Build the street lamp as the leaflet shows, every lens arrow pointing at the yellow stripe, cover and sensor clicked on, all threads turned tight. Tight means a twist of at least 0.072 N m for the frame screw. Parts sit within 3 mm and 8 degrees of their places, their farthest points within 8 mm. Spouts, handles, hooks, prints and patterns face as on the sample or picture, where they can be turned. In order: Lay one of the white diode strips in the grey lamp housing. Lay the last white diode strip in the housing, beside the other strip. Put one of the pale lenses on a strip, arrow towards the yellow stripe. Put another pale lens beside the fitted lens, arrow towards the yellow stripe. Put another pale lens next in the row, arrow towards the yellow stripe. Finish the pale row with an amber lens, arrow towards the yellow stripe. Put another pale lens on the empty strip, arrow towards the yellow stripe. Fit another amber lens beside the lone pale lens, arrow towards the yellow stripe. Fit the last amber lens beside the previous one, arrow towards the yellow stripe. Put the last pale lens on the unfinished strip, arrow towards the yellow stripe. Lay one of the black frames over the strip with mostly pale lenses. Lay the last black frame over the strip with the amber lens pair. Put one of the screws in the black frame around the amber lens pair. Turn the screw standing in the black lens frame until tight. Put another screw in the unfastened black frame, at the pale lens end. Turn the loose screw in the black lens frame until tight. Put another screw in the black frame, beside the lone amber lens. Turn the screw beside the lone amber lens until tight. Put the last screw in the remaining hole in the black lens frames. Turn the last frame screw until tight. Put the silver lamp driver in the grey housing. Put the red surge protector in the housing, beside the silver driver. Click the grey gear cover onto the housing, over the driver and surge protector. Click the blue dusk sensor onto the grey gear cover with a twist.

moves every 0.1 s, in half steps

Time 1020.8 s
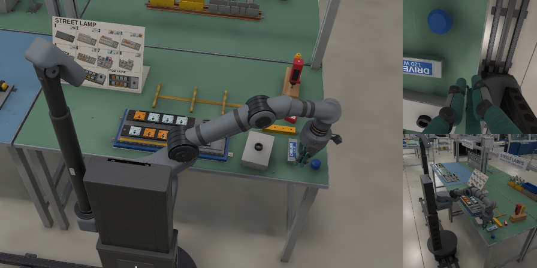C549 R600837507486599502570512430011e552759498

R433500535517432520500
R434500537519432521500
R435498539523432520500
R436500537527434519500
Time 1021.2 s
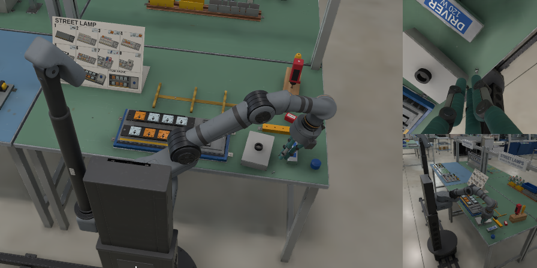C549 R586836515470595504592530476011e551756501

R436500537529436518500
R436498537531438518500
R436498537533438517500
R434498537534438517500
